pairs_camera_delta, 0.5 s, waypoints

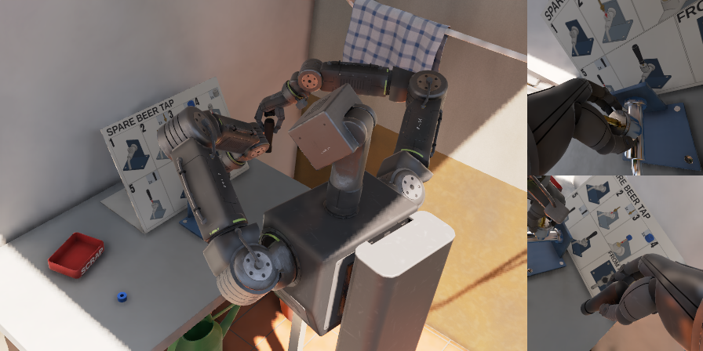R 16 -131 1689, -7 80 60, -97 -19 14, 20, tips 14 22 104, 21 56 105, 5 55 105, -8 36 47, -18 35 43. L -133 33 1618, -6 80 60, 98 15 -10, 37, tips 12 -12 105, 20 -62 105, 5 -62 105, -8 -35 47, -18 -35 42. Base. Camera 1130, 6 -80 -60

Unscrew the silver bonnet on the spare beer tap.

R: position x=+0 y=+0 z=-1 grip=-14 thumb thumb_x=+1 thumb_y=+11 thumb_z=-3 index index_x=-1 index_y=-5 index_z=-1 middle middle_x=+0 middle_y=-5 middle_z=-2 ring ring_x=+0 ring_y=+0 ring_z=+0 little little_x=+0 little_y=+0 little_z=+0 | L: position x=+1 y=+1 z=-1 rotation rx=-4.0 ry=+54.8 rz=+41.1 grip=+5 thumb thumb_x=+0 thumb_y=+1 thumb_z=+0 index index_x=+0 index_y=-4 index_z=+0 middle middle_x=+0 middle_y=-4 middle_z=+0 ring ring_x=+0 ring_y=+2 ring_z=+3 little little_x=+1 little_y=+2 little_z=+2 | base forward=+0 left=+0 turn_left=+0.0
